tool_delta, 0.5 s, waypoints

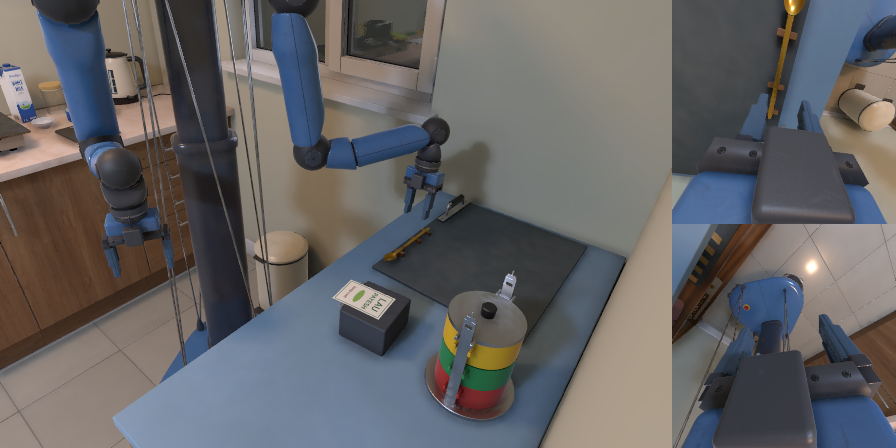R -388 577 737, 0 100 0, -95 0 -32, 94. L 241 615 1053, -11 98 -14, -79 0 61, 45. Base. Camera 716, 1 53 85, 100 -3 0

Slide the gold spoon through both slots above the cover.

R499499500 L499500500 B550404473
